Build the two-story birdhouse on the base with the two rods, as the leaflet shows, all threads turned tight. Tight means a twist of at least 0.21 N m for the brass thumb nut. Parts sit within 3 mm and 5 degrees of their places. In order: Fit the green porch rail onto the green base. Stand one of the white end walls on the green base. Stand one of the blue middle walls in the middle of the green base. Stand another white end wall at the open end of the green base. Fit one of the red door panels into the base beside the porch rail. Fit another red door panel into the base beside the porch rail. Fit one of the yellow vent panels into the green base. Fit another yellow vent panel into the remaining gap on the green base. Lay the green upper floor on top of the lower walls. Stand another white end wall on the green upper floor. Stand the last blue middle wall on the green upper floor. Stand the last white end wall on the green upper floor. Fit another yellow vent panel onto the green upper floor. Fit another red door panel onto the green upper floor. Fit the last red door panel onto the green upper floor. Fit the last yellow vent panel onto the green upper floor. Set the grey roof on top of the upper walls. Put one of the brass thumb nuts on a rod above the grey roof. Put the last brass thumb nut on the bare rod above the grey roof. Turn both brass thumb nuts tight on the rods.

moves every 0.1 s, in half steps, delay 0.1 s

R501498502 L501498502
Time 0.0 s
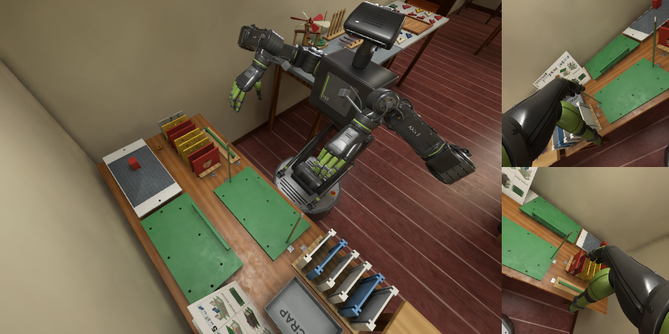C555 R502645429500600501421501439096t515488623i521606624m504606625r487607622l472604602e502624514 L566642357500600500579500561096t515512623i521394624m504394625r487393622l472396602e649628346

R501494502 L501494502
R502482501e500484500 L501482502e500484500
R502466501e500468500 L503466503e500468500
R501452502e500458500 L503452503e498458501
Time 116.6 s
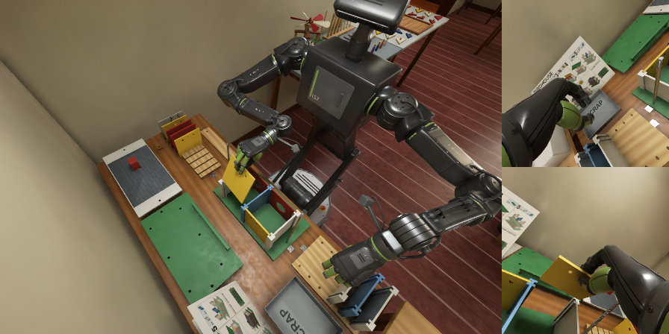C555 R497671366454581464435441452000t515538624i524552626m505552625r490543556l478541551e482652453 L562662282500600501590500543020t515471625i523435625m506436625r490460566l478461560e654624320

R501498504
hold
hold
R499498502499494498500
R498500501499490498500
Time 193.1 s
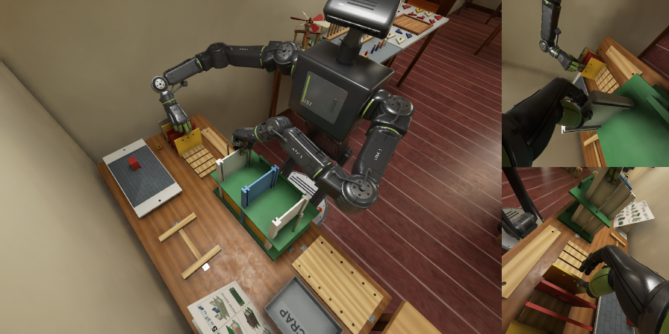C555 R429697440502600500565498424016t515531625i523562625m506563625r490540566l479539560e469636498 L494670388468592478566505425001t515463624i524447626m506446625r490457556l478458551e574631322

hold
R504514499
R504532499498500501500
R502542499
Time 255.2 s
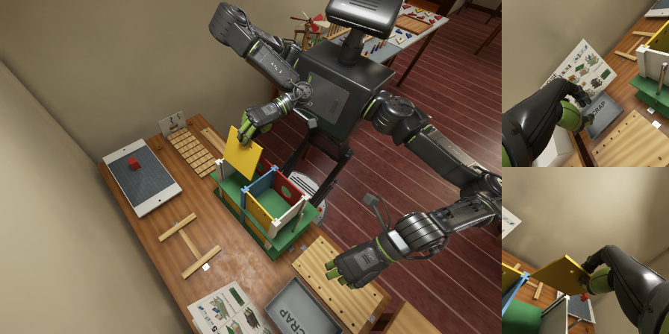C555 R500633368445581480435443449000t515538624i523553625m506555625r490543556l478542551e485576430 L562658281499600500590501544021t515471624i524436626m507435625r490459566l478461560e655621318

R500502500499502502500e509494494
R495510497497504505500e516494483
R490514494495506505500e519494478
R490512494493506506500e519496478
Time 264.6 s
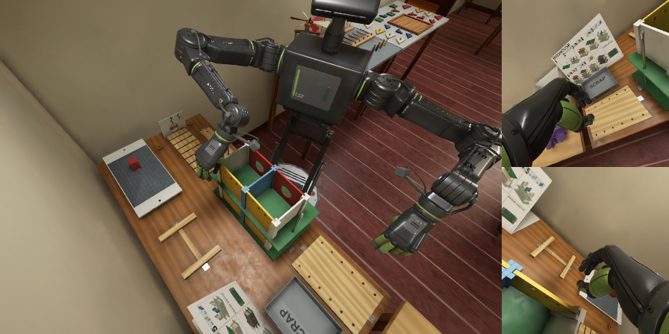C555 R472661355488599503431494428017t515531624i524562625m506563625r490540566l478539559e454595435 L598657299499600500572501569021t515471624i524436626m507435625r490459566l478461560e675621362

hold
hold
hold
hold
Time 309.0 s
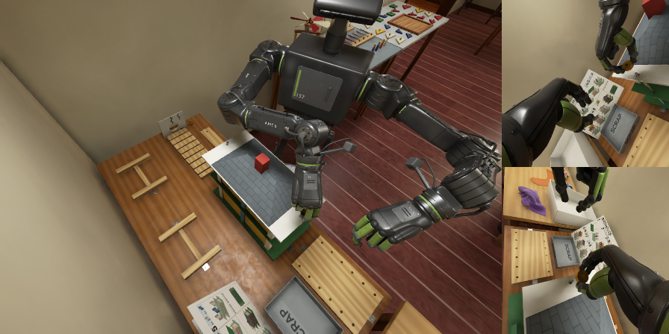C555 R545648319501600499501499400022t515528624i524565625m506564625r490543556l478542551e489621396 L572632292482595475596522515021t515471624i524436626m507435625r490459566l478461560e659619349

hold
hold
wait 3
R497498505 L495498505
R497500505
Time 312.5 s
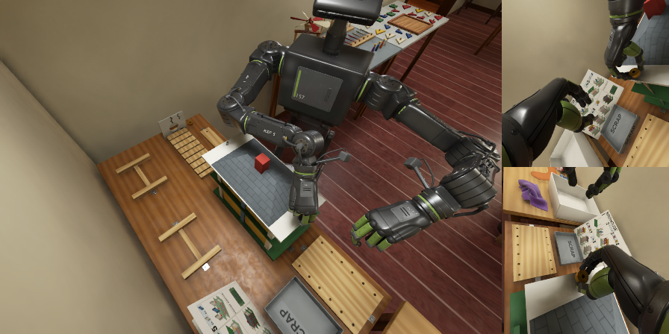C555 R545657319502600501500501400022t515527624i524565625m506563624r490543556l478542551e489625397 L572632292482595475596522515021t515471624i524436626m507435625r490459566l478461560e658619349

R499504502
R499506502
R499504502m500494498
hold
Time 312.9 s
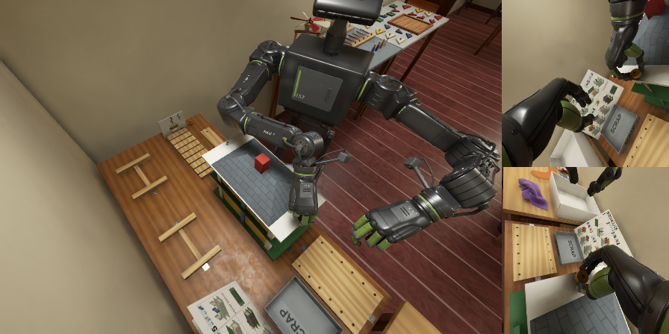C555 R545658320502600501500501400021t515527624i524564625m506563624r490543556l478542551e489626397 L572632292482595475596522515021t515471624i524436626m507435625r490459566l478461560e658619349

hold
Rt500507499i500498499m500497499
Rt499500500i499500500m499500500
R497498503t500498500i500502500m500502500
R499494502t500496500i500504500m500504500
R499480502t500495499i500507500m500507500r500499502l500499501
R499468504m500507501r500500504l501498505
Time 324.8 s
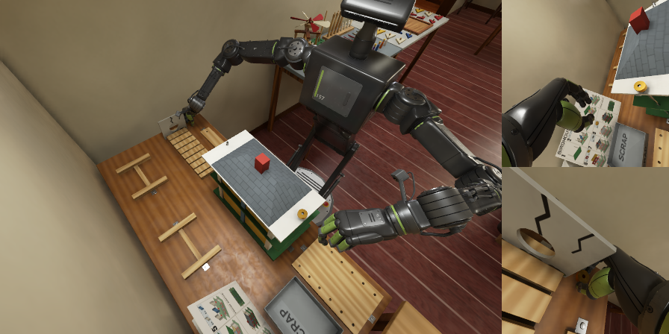C555 R420734490500600499435500576023t515527624i523565625m507565625r490540559l479540554e484639511 L552632291476595481597522489021t515471624i524436626m507435625r490459566l478461560e652619322

R502476501
R505466497
R512466491r500501499l500501499
R527464476500498500500
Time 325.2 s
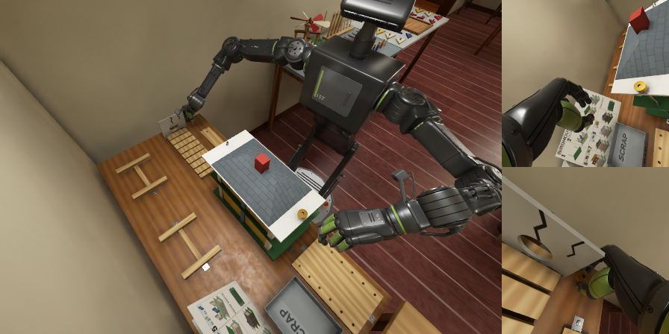C555 R420730489500600499435500576023t515527624i523565625m507565625r490541557l478541552e485637512 L552632291476595481597522489021t515471624i524436626m507435625r490459566l478461560e652619322

R548454456499496498500t501510497i500494498m499495498r500501499
R564446438499494498500t501512497r499502499
R570440428500490500500m500494498
R575438422500486500500t501512497
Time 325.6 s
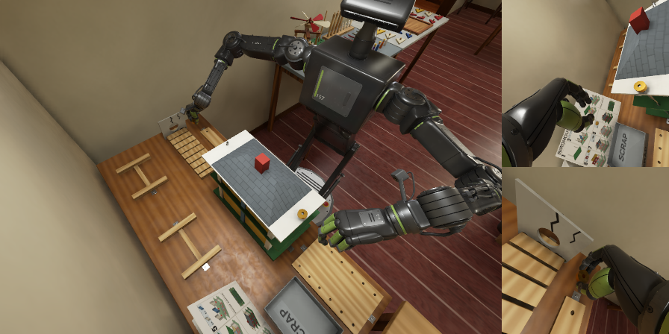C555 R431720479500600499433501574022t515528624i524565625m506565625r490543556l478542551e486633516 L552632291476595481597522489021t515471624i524436626m507435625r490459566l478461560e652619322

R572438421502480499500
R570440420501474498500e491488490
R567438416499466498500e490490484
R562434415500458500500e493498487
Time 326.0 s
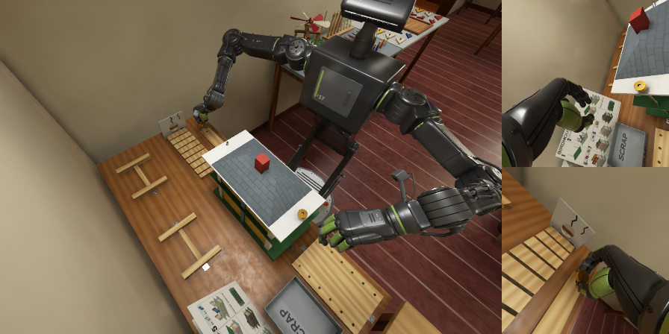C555 R446707461500600500421500562022t515528624i524565625m507565625r490543556l478542551e485630516 L552632291476595481597522489021t515471624i524436626m507435625r490459566l478461560e652619322

R561434416500450500500e492500484
R557434417499444498500
R550434416499440498500
R547430417498436501500 L502496501
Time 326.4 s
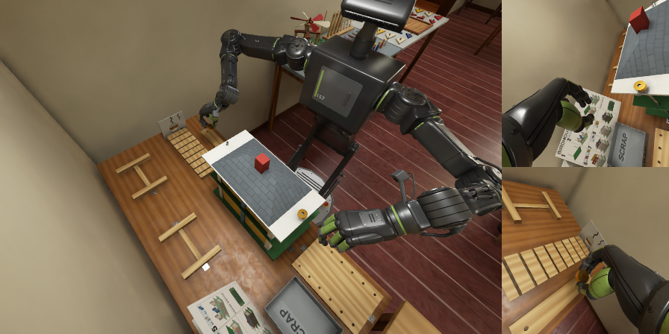C555 R458692443501600500404501527022t515528624i524565625m507565625r490543556l478542551e483629513 L552632291476595481597522489021t515471624i524436626m507435625r490459566l478461560e652619322

R545428418498436501500
R545426420498438499500
R543422420498442499500
R543420420500444500500
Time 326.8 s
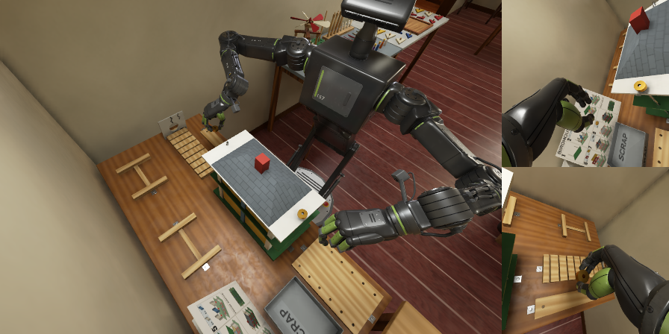C555 R467677424501600499402501480022t515528624i524565625m507565625r490543556l478542551e481628508 L553632291476595481597522489021t515471624i524436626m507435625r490459566l478461560e652619322

R543420418500444500500e478484448
R541424419499442498500e480480447
R539426419499440498500e483480442
R536434426498442501500
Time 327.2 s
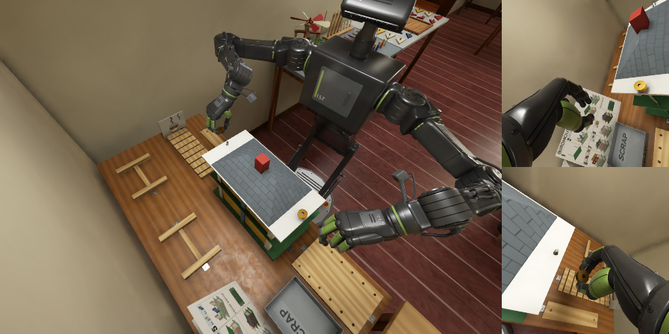C555 R475662409501600500416501445022t515528624i524565625m507565625r490543556l478542551e476625497 L553632291476595481597522489021t515471624i524436626m507435625r490459566l478461560e652619322

R531444436498448501500
R522460451498460499500
R516474467498472499500
R510486483500482500500
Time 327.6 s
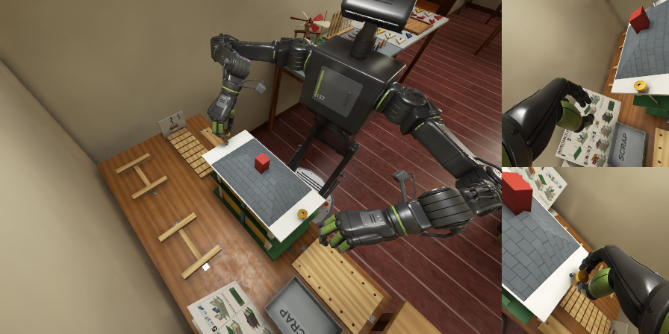C555 R482649393502600500445501416022t515528624i524565625m507565625r490543556l478542551e474622486 L553632291476595481597522489021t515471624i524436626m507435625r490459566l478461560e652618322

R506492492500490500500
R501496498
R502498499498498501500
hold
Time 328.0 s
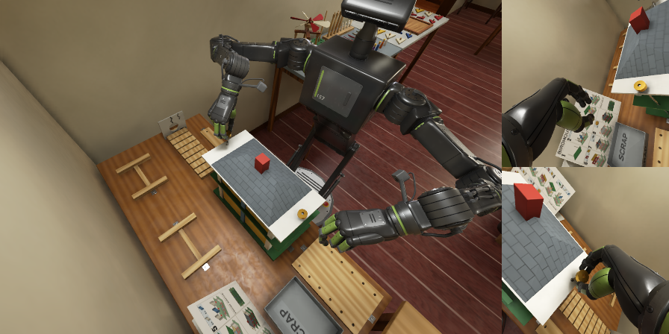C555 R483648391502600500451501413022t515528624i524565625m507565625r490543556l478542551e473622484 L553632291476595481597522489021t515471624i524436626m507435625r490459566l478461560e652618322

Rt502512497i498494499
hold
hold
hold
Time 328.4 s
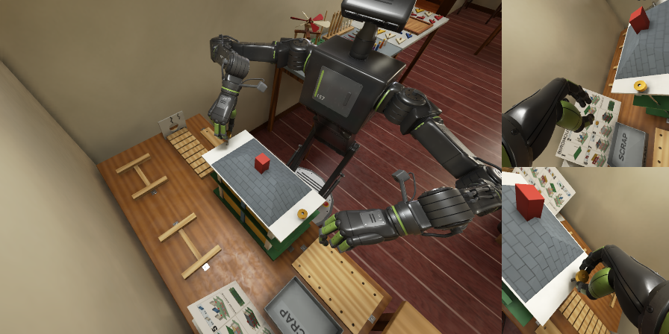C555 R483648391502600500451501413022t516528624i523565625m507564625r490543556l478542551e473622484 L553632291476595481597522489021t515471624i524436626m507435625r490459566l478461560e652618322

hold
R499500504
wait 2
R501498504
hold
R501500502
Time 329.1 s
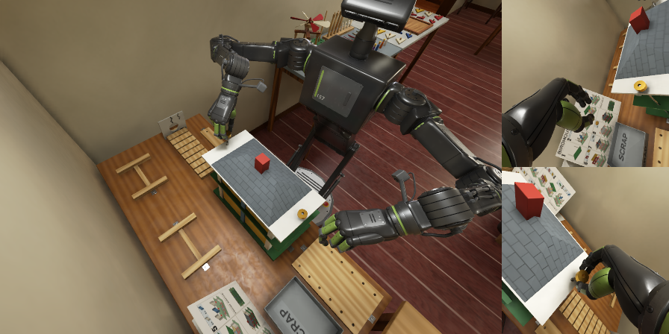C555 R483649391502600500451501413022t516528624i523565625m507564625r490543556l478542551e473622485 L553632291476595481597522489021t515471624i524436626m507435625r490459566l478461560e652618322

R500508500
R500518500502502499500
R500520500
R500516500
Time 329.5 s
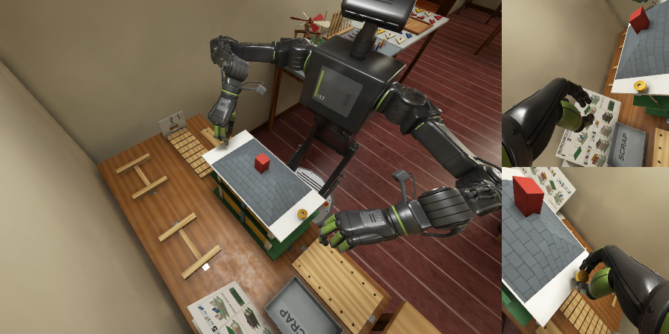C555 R483652391502600500451501413022t516528624i523565625m507564625r490543556l478542551e473623484 L553632291476595481597522489021t515471624i524436626m507435625r490459566l478461560e652618322

R500508500501500502500
R501502502
hold
hold
hold
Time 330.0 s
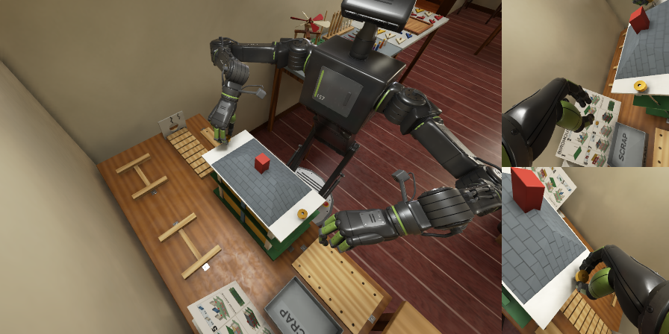C555 R483654390501600501451501413022t516528624i523565625m507564625r490543556l478542551e473624484 L553632291476595481597522489021t515471624i524436626m507435625r490459566l478461560e652618322

Rt500512497
hold
hold
R501502502498500501500
R501504502
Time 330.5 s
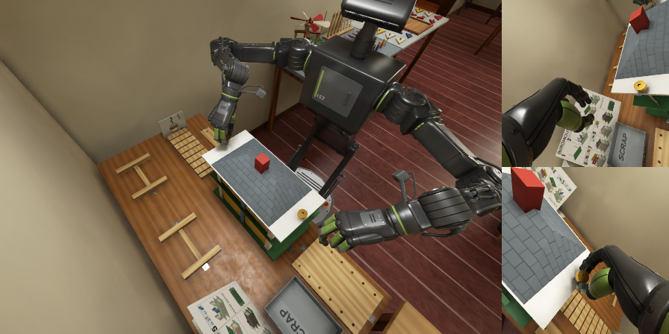C555 R483654390501600501451501413022t515528624i523565625m507564625r490543556l478542551e473624484 L553632291476595481597522489021t515471624i524436626m507435625r490459566l478461560e652618322

R501506502
R501504502
R501504502
R501504502
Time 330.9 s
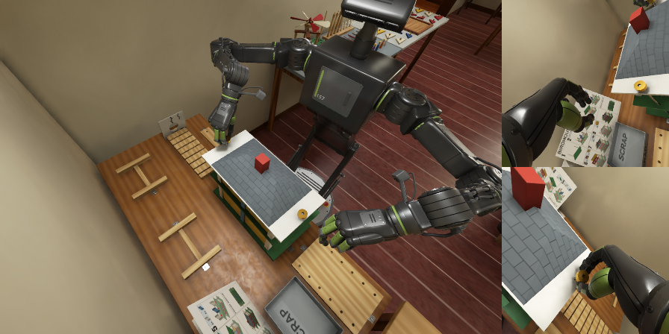C555 R483655390501600500451501413022t515528624i523565625m507564625r490543556l478542551e474625485 L553632291476595481597522489021t515471624i524436626m507435625r490459566l478461560e652618322

R501506502
R501508502
R501508504
R501510504
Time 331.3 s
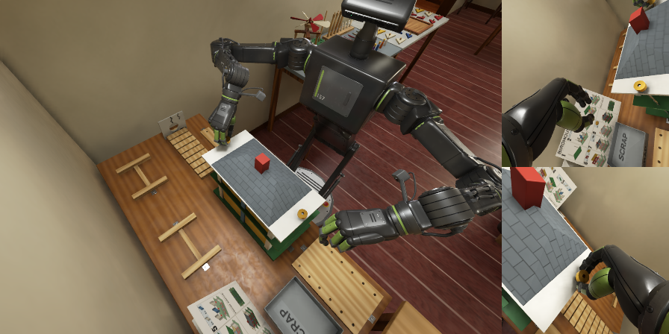C555 R482656390501600500451500413022t515528624i523565625m507564625r490543556l478542551e474625485 L553632291476595481597522489021t515471624i524436626m507435625r490459566l478461560e652618322

hold
hold
hold
R501506504
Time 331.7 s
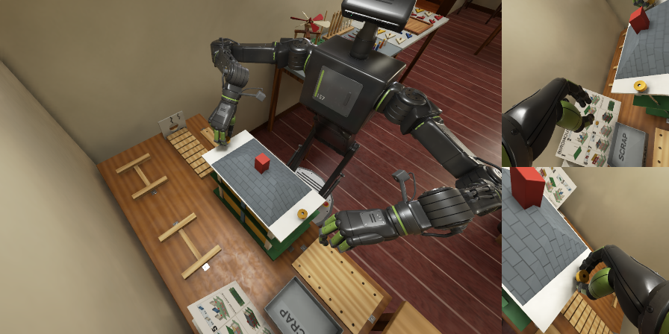C555 R482656390501600499451500413022t515528624i523565625m507564625r490543556l478542551e474625485 L553632291476595481597522489021t515471624i524436626m507435625r490459566l478461560e652619322

R499502504
hold
R499502502
R500502500
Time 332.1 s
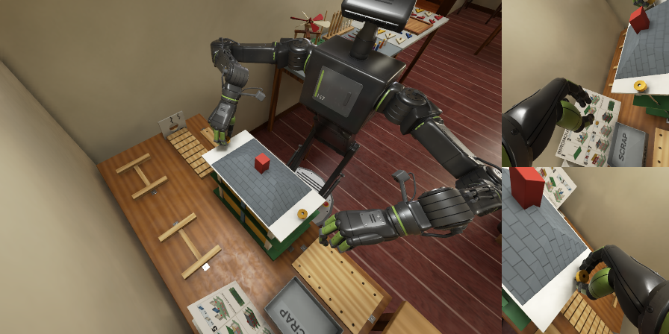C555 R482656390501600500451500413022t515528624i523565625m507564625r490543556l478542551e474625485 L553632291476595481597522489021t515471624i524436626m507435625r490459566l478461560e652619322

R502502499
R502502499
R504502499
R506502500
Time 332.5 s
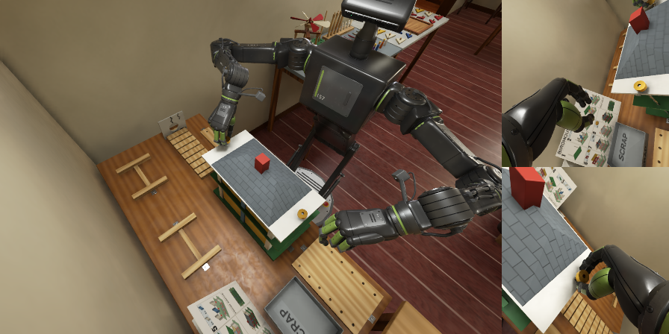C555 R482656390501600500451501413022t515528624i523565625m507564625r490543556l478542551e474625484 L553632291476595481597522489021t515471624i524436626m507435625r490459566l478461560e652619322

R507502504
R505502505
R504502507
R502502508
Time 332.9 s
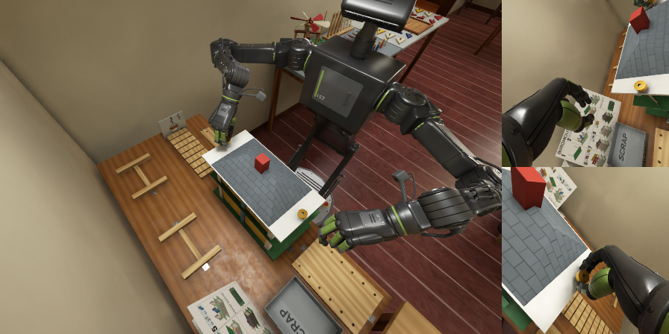C555 R483656390501600500450500413022t514528624i523565625m507565625r490543556l478542551e474625484 L553632291476595481597522489021t515471624i524436626m507435625r490459566l478461560e652619322

R500500506
R497498505
R497498503
R496498501
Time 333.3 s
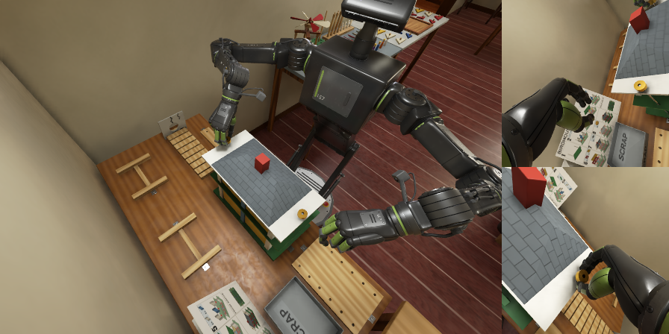C555 R483656391501600500451501413022t515528624i523565626m507565625r490543556l478542551e474625485 L553632291476595481597522489021t515471624i524436626m507435625r490459566l478461560e652618322

hold
R498502501
R500506500
R501504502
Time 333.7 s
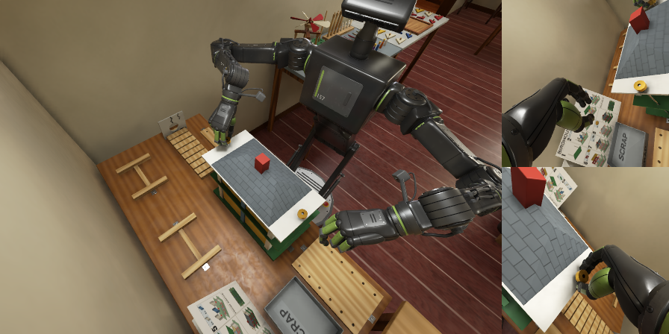C555 R483657390501600500451501413022t515528624i523565625m507564625r490543556l478542551e474626485 L553632291476595481597522489021t515471624i524436626m507435625r490459566l478461560e652618322

hold
hold
R501502502
R502506501
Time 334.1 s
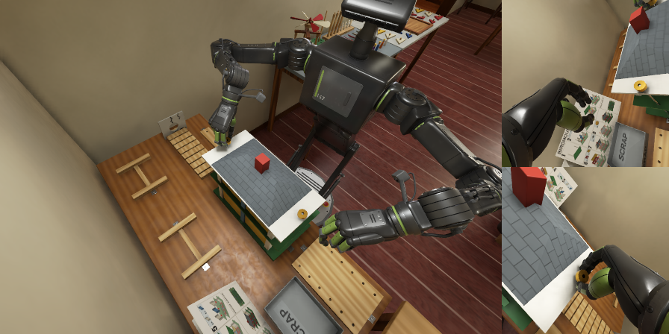C555 R483657390501600500451501413022t515528624i523565626m507564625r490543556l478542551e474626485 L553632291476595481597522489021t515471624i524436626m507435625r490459566l478461560e652618322

R502506501
R501504502
hold
hold
L499502511501494498500t500509500i500491500m500491500
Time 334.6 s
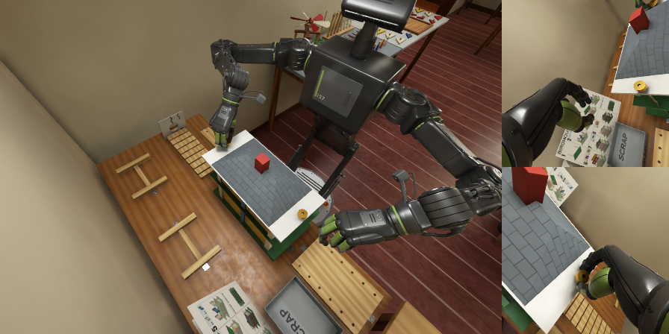C555 R483659390501600500451500413022t515527624i523565625m507564625r490543556l478542551e474627485 L553632291476595481597522489021t515471624i524436626m507435625r490459566l478461560e652618322

L495508520505486495500
L489516536508474492500
L482522550512464489500
L478530559515456488500
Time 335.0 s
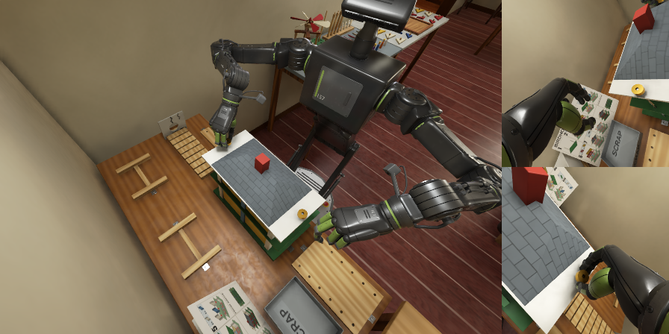C555 R483659390501600500451501413022t515527624i523565625m507564625r490543556l478542551e474627485 L552634295481597482598519500037t515479624i524427626m507427625r490459566l478461560e652618322

L476534564517452487500
L476538566518450489500
Ri500494498m499497499 L480542565519448493500
L486544555517452495500
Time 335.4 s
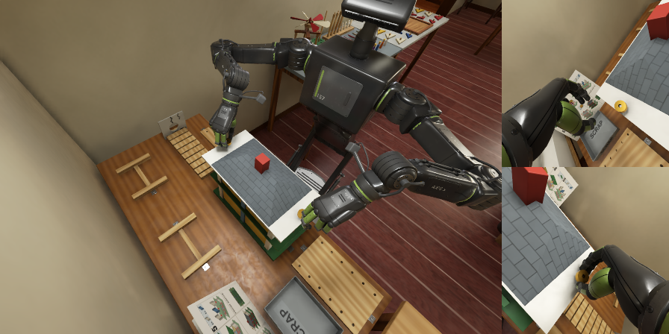C555 R483659390501600500451501413022t515527624i523565625m507564625r490543556l478542551e474627485 L547642308495599490593508535038t515480624i524427626m507426625r490459566l478461560e646617321

L489538544514460496500
R501500502 L493526527510474497500
L497516513504486499500
L502508506502494499500
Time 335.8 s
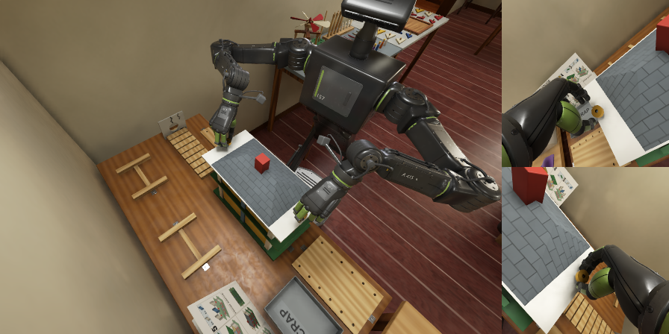C555 R483659390501600500451501413022t515527624i524564625m506564624r490543556l478542551e474627485 L545650318499600499579501561038t515480624i524427626m507426625r490459566l478461560e639618320

L501504504
L501500502
hold
hold
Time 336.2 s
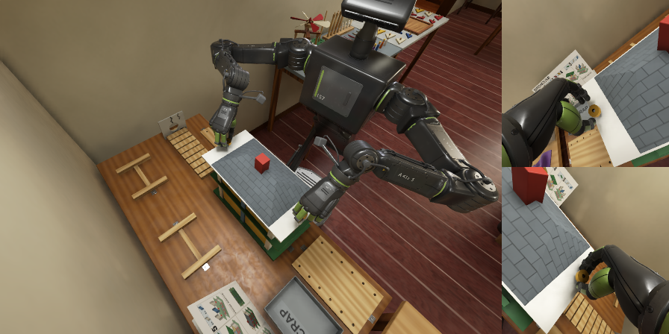C555 R483659390501600500451501413022t516527624i524565625m506564624r490543556l478542551e474627485 L545652318500600500578501563038t515480624i524427626m507426625r490459566l478461560e639619320

hold
hold
L502498499
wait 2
Rt499513496 L502498501
hold
R501500502t499510498i499496499m500498500 L501498502500498500500t500499500i500501500m500501500
R501500502500498500500t500503500i500498500m500499500 L501502502500480500500e485492500
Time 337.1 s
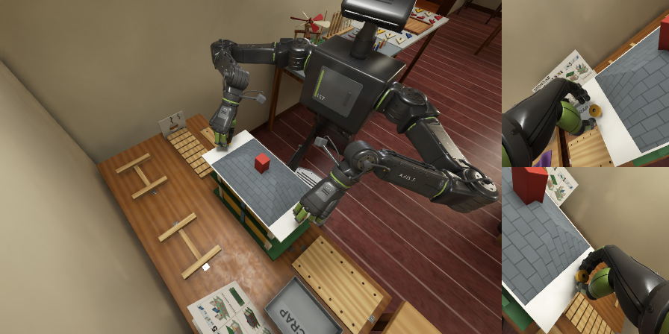C555 R483659390501600500451501413021t515528624i524565625m506564624r490543556l478542551e474627485 L545652318500600500578501563038t515480624i524427626m507426625r490459566l478461560e639619320

R501500502500492500500t500499500i500501500m500501500 L499508504500460500500
R501500502500486500500t500497500i500503500m500503500 L497508505500434500500
R501500502500478500500t500495500i500505500m500505500 L499510504500410500500
R501500502500450500500t500494500i500507500m500508500r500498504l501498502e503502505 L499508504500402500500e410490503
